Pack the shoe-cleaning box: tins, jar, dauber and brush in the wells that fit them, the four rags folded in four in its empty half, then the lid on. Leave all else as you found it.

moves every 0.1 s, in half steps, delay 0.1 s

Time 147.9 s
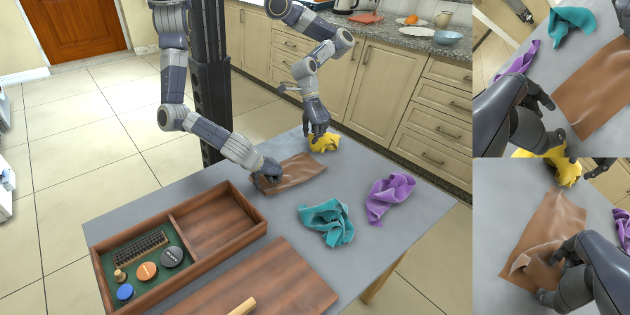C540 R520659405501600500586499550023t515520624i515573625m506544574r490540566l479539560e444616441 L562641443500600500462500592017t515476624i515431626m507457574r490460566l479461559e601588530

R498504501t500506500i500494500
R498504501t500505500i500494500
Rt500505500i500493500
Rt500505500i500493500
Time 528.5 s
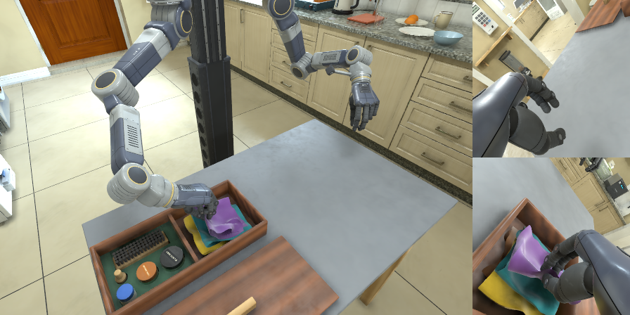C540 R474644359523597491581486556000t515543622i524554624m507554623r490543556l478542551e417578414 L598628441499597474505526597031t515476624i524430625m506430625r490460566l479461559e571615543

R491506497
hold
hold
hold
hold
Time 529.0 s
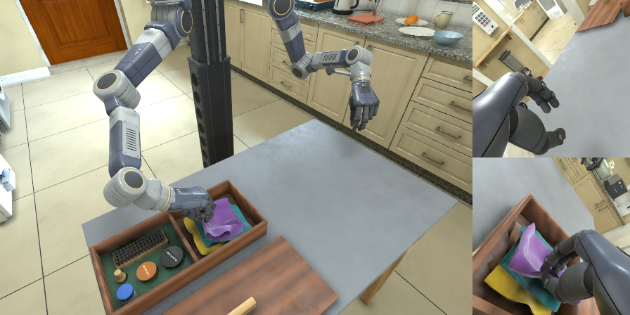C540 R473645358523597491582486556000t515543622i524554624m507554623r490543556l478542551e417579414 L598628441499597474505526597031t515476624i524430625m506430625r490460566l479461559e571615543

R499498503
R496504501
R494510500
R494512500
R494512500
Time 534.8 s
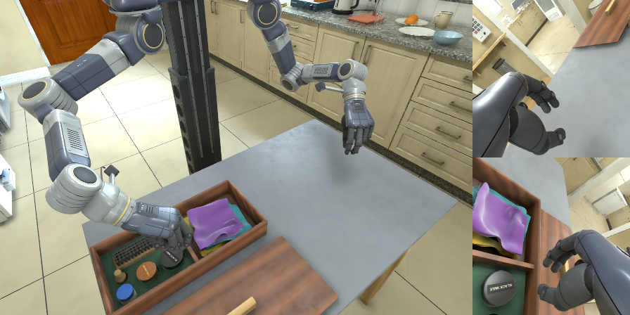C540 R458631327513598486597490521025t515527624i523566626m506566625r490540566l479539559e383573389 L580627407499597475505525597031t515476624i524430625m506430625r490460566l479461559e554615509

B510483500
hold
hold
hold
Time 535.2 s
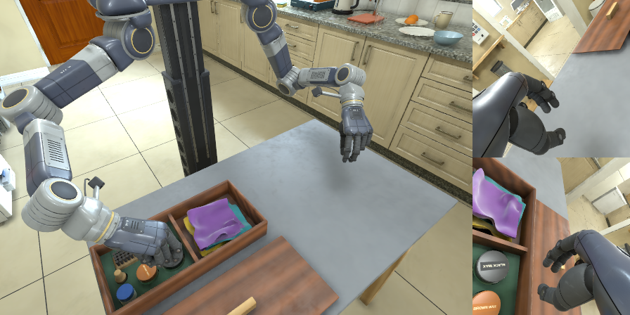C540 R456630323513598485597491521025t515527624i523566626m506566625r490540566l479539559e381573384 L579627403499597474505526597031t515476624i524430625m506430625r490460566l479461559e552615505

hold
hold
hold
hold
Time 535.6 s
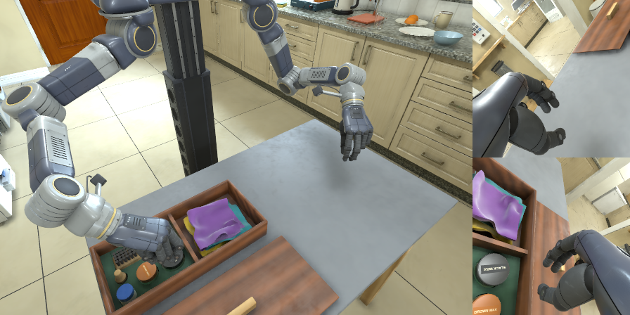C540 R456631323513598485597491521025t515527624i523566626m506566625r490540566l479539559e381573384 L578628403499597475505525597031t515476624i524430625m506430625r490460566l479461559e552615505

hold
hold
hold
R509500497501514496500t500493500i500507500m500507500 L493494504495506504500
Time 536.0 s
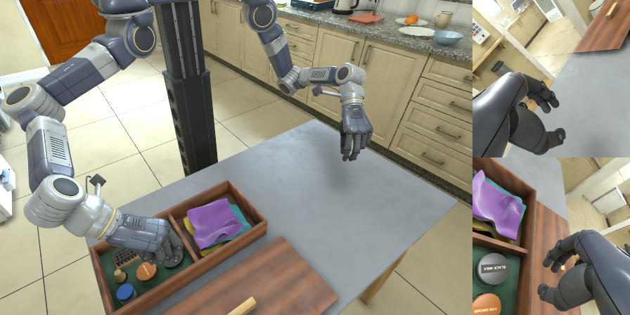C540 R456630323513598485597491521025t515527624i523566626m506566625r490540566l479539559e381573384 L578627403499597474505526597031t515476624i524430625m506430625r490460566l479461559e552615505

R521502493502528493500t500489500i500511500m500511500 L485490507489514506500
R523502494501534491500t500491500 L484488510488516508500
R523502494499534492500 L484488510488514508500
R523502494500534494500e494500506 L484488510488514508500
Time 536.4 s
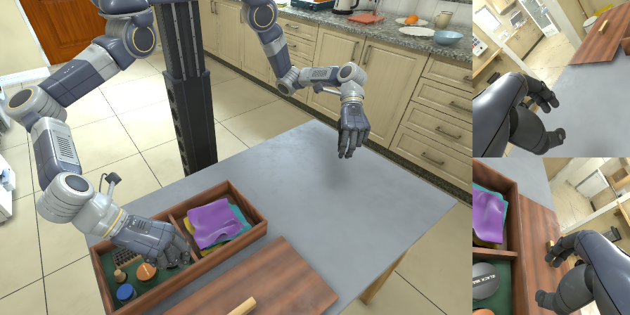C540 R460631321514598484599485501045t515517624i524577626m506577625r490540566l479539559e380576386 L575625404492594468513533594031t515476624i524430625m506430625r490460566l479461559e550616506

R523502494501534491500e493496504 L482490510488516508500
R523502492499532492500 L482490508488516508500
R523502492499532492500 L484488508488516508500
R523500492501534491500 L486488509488516508500
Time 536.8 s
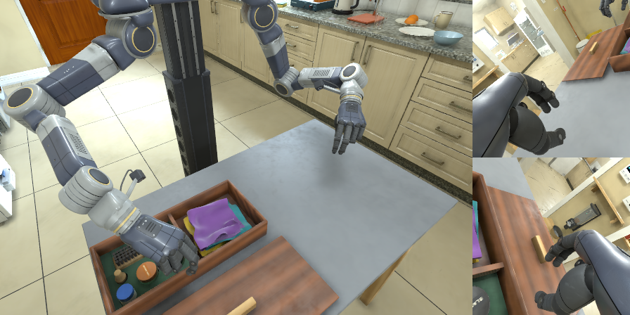C540 R466632319515597480595480475046t515516624i524577626m506577625r490540566l479539559e379576388 L571623405482590461521543588031t515476624i524430625m506430625r490460566l479461559e549616506

R523502492501534491500 L484490510488516508500
R523502494499534492500 L482490508488514508500
R524502496499532492500e511480482 L484490508490514508500
R526500495501532491500e516524497 L484490508490516508500
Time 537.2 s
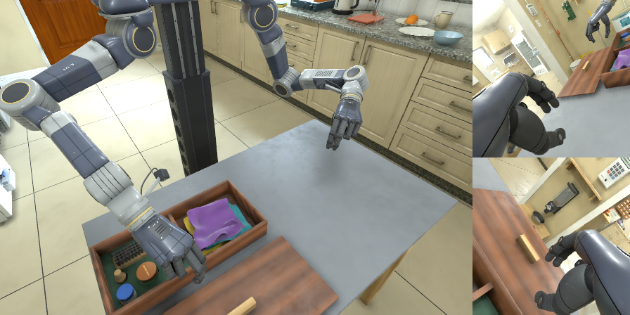C540 R471633317516596477584475452046t515516624i524577626m506577625r490540566l479539559e379571385 L567620406472585455528552581031t515476624i524430625m506430625r490460566l479461559e548617506

R525502494501534491500 L484488508488516508500
R523502492501534491500 L484490508488516508500
R522500490501534491500 L484490508490514508500
R522502490499534492500 L491494505493508504500
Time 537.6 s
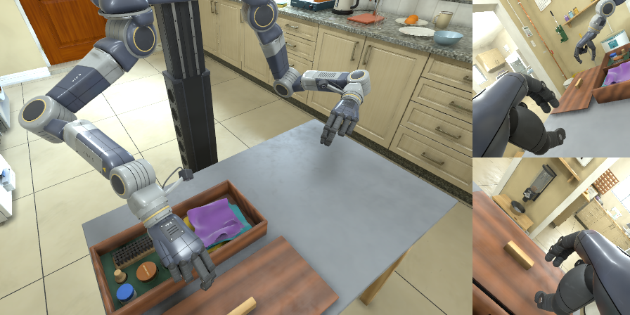C540 R477633315516595474567470432046t515516624i524577626m506577625r490540566l479539559e384583387 L563618408461579452534560572031t515476624i524430625m506430625r490460566l479461559e548617505

R524506490500534494500 L497498503
R526510489501534497500
R528516489502532499500
R530518488502530499500e562526490
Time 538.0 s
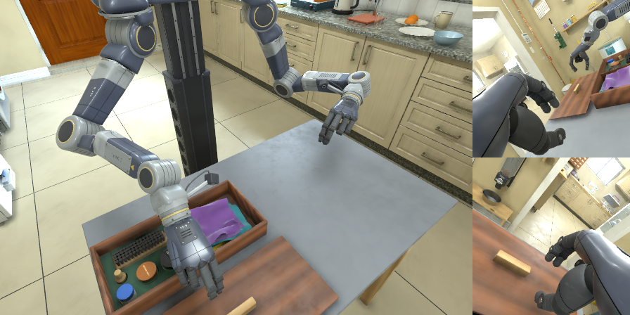C540 R482635312513595472546469417046t515516624i524577626m506577625r490540566l479539559e395598391 L562617408459577452535562570031t515476624i524430625m506430625r490460566l479461559e548617505

R532518487502530499500e562516483
R532520487504530499500e563510481
R532520487504530499500
R532518487502532499500
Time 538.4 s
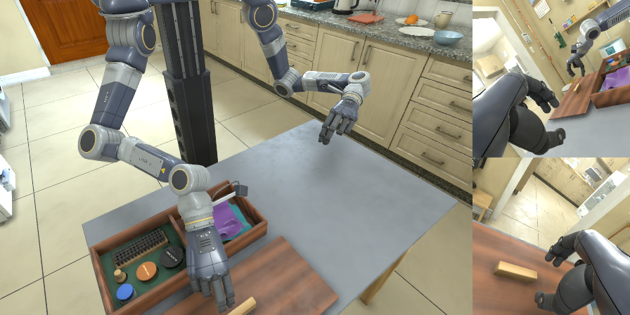C540 R490640309507596473523472407046t515516624i524577626m506577625r490540566l479539559e412603388 L562618408459578452535562570031t515476624i524430625m506430625r490460566l479461559e548617505

R532518487503532501500
R532518487503530501500
R530516488502528499500
R517510494502516499500
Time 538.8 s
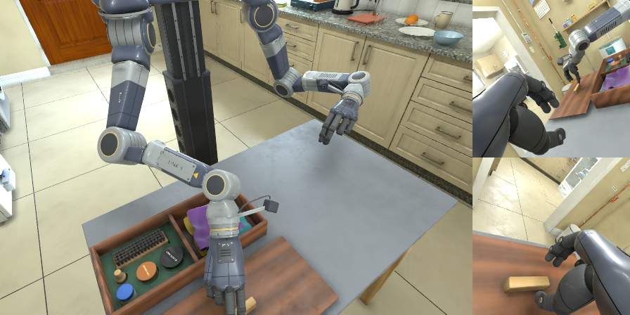C540 R497645306500597474500474403046t515516624i524577626m506577625r490540566l479539559e427601383 L563618408459578452535562570031t515476624i524430625m506430625r490460566l479461559e548617505

hold
R498498501
hold
R499500503500498500500
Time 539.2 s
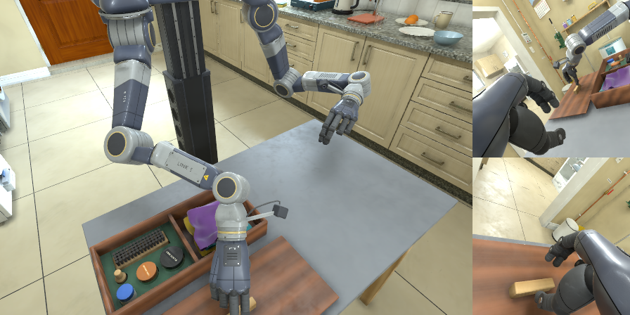C540 R498645305500597475499475403046t515516624i524577626m506577625r490540566l479539559e429601383 L562617408459577452535562570031t515476624i524430625m506430625r490460566l479461559e548617505

R498502501504488501500
R497504499511474502500
R496504499512468504500
R496506499512468504500e479486488
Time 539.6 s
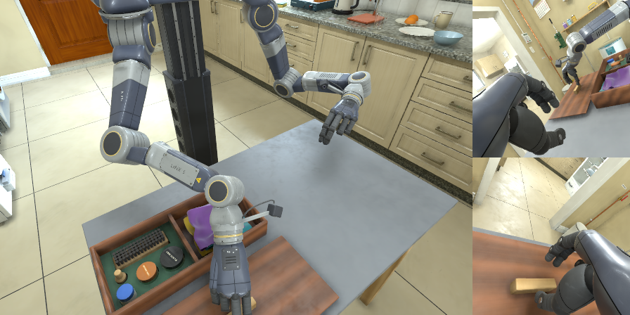C540 R498646305501598481515481403046t515516624i524577626m506577625r490540566l479539559e425600382 L563618408459577452535562570031t515476624i524430625m506430625r490460566l479461559e548617505

R497506499514468504500
R497504499513470502500
R498504501511470502500
R497504499512468504500
